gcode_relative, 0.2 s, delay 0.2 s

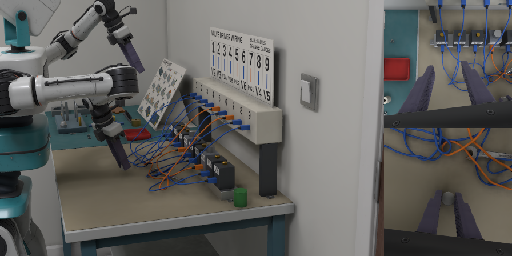R 374 75 36, 34 15 -93, 43 -90 0, 23. L 457 324 324, 43 4 -90, 22 -97 6, 50. Base. Camera 264 -1794 626, 18 95 -24, 98 -19 -2

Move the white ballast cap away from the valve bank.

T1 G91 G1 X0.3 Y0.4 Z-1.4 A-0.1 B0.0 C0.2 S37.9
